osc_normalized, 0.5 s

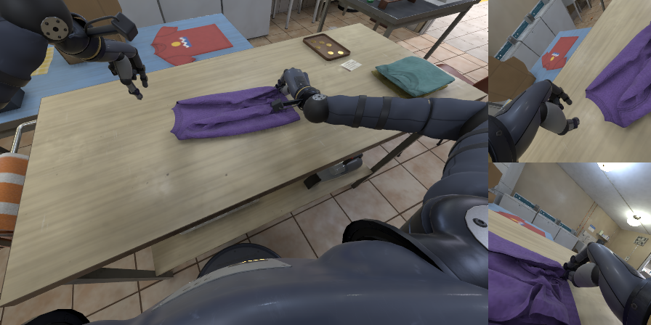R 630 -288 888, 64 4 -76, 76 -12 64, 0, tips 15 45 124, 26 50 126, 5 45 123, -10 43 56, -22 42 51. L 579 131 1002, 0 0 -100, -96 27 0, 18, tips 15 -24 125, 15 -70 126, 7 -44 75, -10 -40 66, -22 -39 60. Base. Head -15 58. Camera 117 -18 1296, 51 -14 -85, -26 -97 0

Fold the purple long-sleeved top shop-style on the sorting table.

[-0.056, 0.004, -0.017, 0.016, -0.048, 0.001, 1.00, 0.000, 0.000, 0.000, 0.000, 0.000, 0.000, 0.000, 0.000, 0.000, 0.000, 0.000, 0.000, 0.000, 0.000, 0.000, 0.000, 0.000, 0.000, 0.000, 0.000, 0.000, 0.62, 0.000, 0.000, 0.000, 0.000, 0.000, 0.000, 0.000, 0.000, 0.000, 0.000, 0.000, 0.000, 0.000, 0.000, 0.000, 0.000, 0.000, 0.000, 0.000, 0.000]
